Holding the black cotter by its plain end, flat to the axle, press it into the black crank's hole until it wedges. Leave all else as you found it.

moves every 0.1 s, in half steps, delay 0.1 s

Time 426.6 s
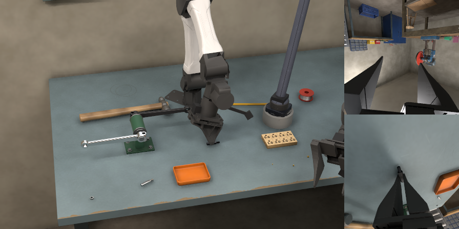C535 R529776606473593475521481404008 L599751522447533422576479439075

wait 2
R499510504502500500500
R502504502502500500516
R500504500
R500504502
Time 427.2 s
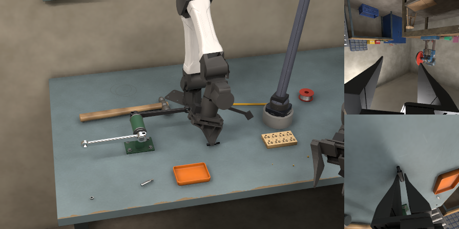C535 R530775605474593474520479404023 L599751522447533422576479439075

hold
R499504506504500499500
R499496506508498489500
R499484506515496476500
R497480504519496463500
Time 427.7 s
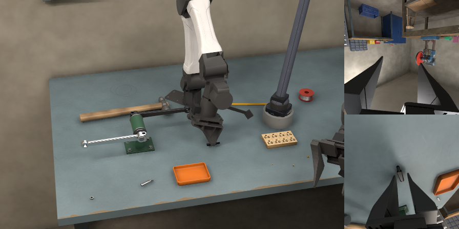C535 R530775605478595477520482404024 L599751522447533422576479439075

R498484500521496455500
R498490500524496448500
R496494499527496444500
R496494499525496446500
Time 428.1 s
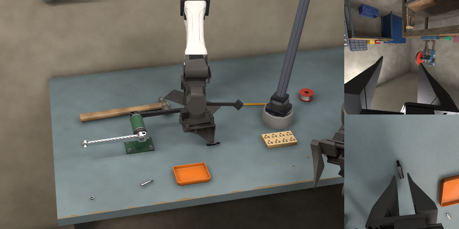C535 R529772606509599492518490402024 L599751522447533422576479439075

R494496499522496449500
R494496499521496455500
R494498497517498463500
R496500497514498472500
